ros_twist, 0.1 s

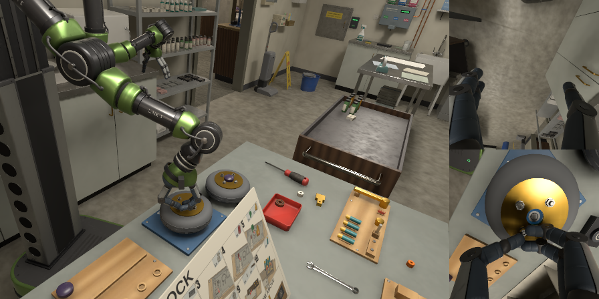R 618 -245 77, 8 -1 -100, 90 43 7, 0, tips 0 -8 128, 12 10 131, -12 2 127. L 166 550 193, 4 13 -99, -98 17 -1, 126, tips 0 75 145, 12 -74 147, -12 -74 147. Base. Camera 817 -837 648, -14 85 -50, 97 23 12

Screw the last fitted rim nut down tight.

right_twist: {linear: {x: -0.017, y: -0.001, z: -0.001}, angular: {x: 0.19, y: -0.03, z: -2.19}}
right_gripper: {position: 0.000}
right_thumb: {thumb_x: 0.000, thumb_y: 0.000, thumb_z: 0.000}
right_index: {index_x: 0.000, index_y: 0.000, index_z: 0.000}
right_middle: {middle_x: 0.000, middle_y: 0.000, middle_z: 0.000}
left_twist: {linear: {x: 0.001, y: -0.003, z: 0.002}, angular: {x: 0.00, y: 0.00, z: 0.00}}
left_gripper: {position: 0.126}
left_thumb: {thumb_x: 0.000, thumb_y: 0.000, thumb_z: 0.000}
left_index: {index_x: 0.000, index_y: 0.000, index_z: 0.000}
left_middle: {middle_x: 0.000, middle_y: 0.000, middle_z: 0.000}
cmd_vel: {linear: {x: 0.000, y: 0.000}, angular: {z: 0.00}}
